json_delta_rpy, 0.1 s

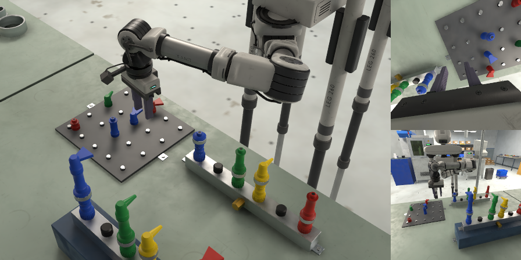R 653 -120 155, 0 1 -100, -12 -99 -1, 40. Base. Camera 1262 645 966, -54 -51 -67, -69 73 0

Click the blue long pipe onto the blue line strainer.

{"arm": {"position": {"x": 4.3, "y": -21.3, "z": -6.7}, "rotation": {"roll": -0.3, "pitch": 0.0, "yaw": -0.8}}}
